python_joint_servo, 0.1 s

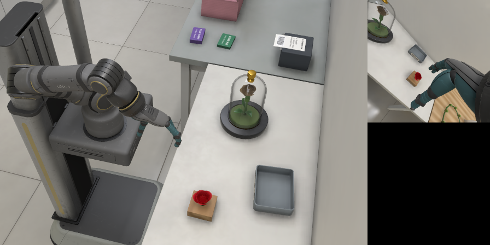R joints -49 -54 -53 100 -39 75 -8, 328 -223 1094, 0 0 -100, 100 0 0, 81, tips 13 -10 103, 18 89 104, 3 90 105. Torso joints 452. Base. Camera 544 -841 1890, -16 64 -75, 97 24 1
arm.servo_j([-0.860, -0.949, -0.927, 1.751, -0.682, 1.315, -0.147])
arm.gripper.move(0.081)
arm.move_thumb(0.013, -0.010, 0.103)
arm.move_index(0.018, 0.089, 0.104)
arm.move_middle(0.003, 0.090, 0.105)
torso.move(0.452)
base.move(0.000, 0.000, 0.000)

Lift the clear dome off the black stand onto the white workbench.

arm.servo_j([-0.859, -0.950, -0.927, 1.751, -0.682, 1.316, -0.149])
base.move(0.033, 0.018, 0.000)
